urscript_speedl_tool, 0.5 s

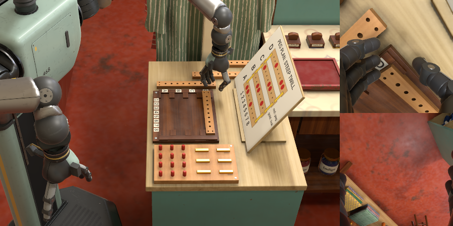R -254 1017 813, 0 100 0, 44 0 90, 126, tips 0 -75 145, 23 74 147, 0 74 147, -23 74 147. L 192 1262 1560, -3 100 1, 74 3 -67, 40, tips 0 30 145, 23 -28 147, 0 -28 147, -23 -28 147. Base. Camera 1300, 1 67 74, 100 -1 0

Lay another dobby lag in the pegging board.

speedl(in_tool([0.000, 0.001, 0.000, 0.00, 0.00, 0.00]), a=5) # right
rq_move(0) # right
set_thumb([0.000, 0.000, 0.000]) # right
set_index([0.000, 0.000, 0.000]) # right
set_middle([0.000, 0.000, 0.000]) # right
set_ring([0.000, 0.000, 0.000]) # right
speedl(in_tool([0.161, -0.087, 0.009, -0.03, 0.01, 1.20]), a=5) # left
rq_move(176) # left
set_thumb([0.000, 0.000, 0.000]) # left
set_index([0.000, 0.000, 0.000]) # left
set_middle([0.000, 0.000, 0.000]) # left
set_ring([0.000, 0.000, 0.000]) # left
set_base([0.000, 0.000, 0.000])
